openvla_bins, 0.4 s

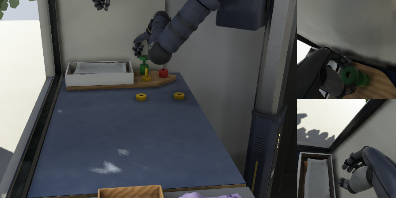R -205 -407 1555, -1 92 40, -90 -19 40, 20, tips 15 29 124, 21 64 125, 4 65 125, -13 65 121, -28 66 109. L -23 -213 1727, -1 92 40, 83 23 -51, 40, tips 15 -18 125, 24 -73 126, 7 -73 125, -10 -40 65, -21 -39 59. Base. Camera 1544, 1 -92 -40

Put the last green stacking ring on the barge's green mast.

128 128 128 128 128 128 53 128 128 128 128 128 128 128 128 128 128 128 128 128 128 128 128 136 132 128 128 128 101 128 128 128 128 128 128 128 128 128 128 128 128 128 128 128 128 128 128
